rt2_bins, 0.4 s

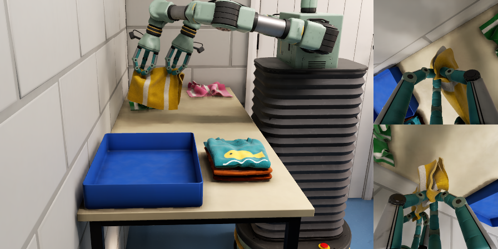R 581 94 232, 38 0 -93, 0 100 0, 10, tips 0 -22 144, 7 0 146, -10 1 147. L 705 96 233, 33 0 -94, 1 -100 0, 7, tips 0 18 143, 6 -3 143, -10 -3 145. Base. Camera 600 1597 506, -5 -95 -31, -100 5 1

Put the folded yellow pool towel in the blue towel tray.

0 135 132 128 128 127 128 191 128 128 128 128 128 128 128 128 128 133 131 127 129 126 128 201 128 128 128 128 128 128 128 128 128 128 128 128
